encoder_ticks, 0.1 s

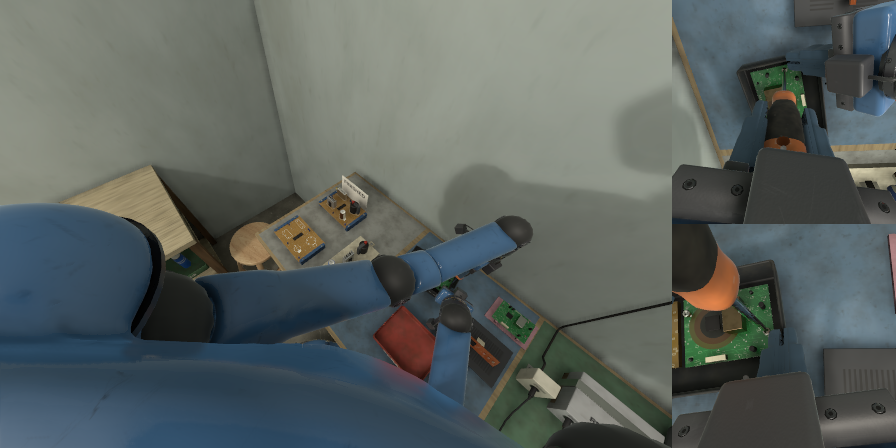R joints 4 -20 115 -15 -55 22, 448 -290 845, 62 -25 -74, -38 -92 -1, 2. L joints -51 55 41 0 -96 -85, 481 -279 964, 0 0 -100, -70 72 0, 33. Torso joints 708. Base. Camera 98 22 1622, 54 17 -83, 30 -95 0
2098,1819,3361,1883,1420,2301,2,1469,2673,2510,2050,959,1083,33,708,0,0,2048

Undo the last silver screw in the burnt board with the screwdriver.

2099,1819,3361,1884,1419,2301,0,1469,2670,2507,2047,966,1405,23,708,0,0,2048
